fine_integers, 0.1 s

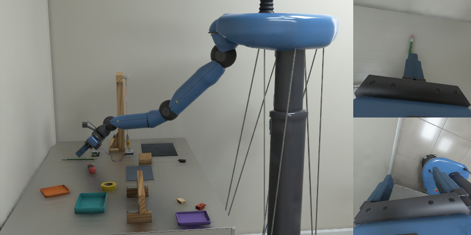R 273 -423 838, 3 -4 -100, -100 3 -4, 94. L 649 658 832, 44 58 -68, 80 -60 1, 0. Base. Camera -1338 1578 1430, 78 -60 -19, -61 -79 -1
27292,-42285,83830,21893,-22501,799,9400,64881,65775,83234,-23247,-11626,-10113,0,0,0,0

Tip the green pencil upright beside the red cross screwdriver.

27285,-42288,83829,21895,-22502,799,9400,64880,65777,83235,-23243,-11632,-10111,77,-5,12,-1
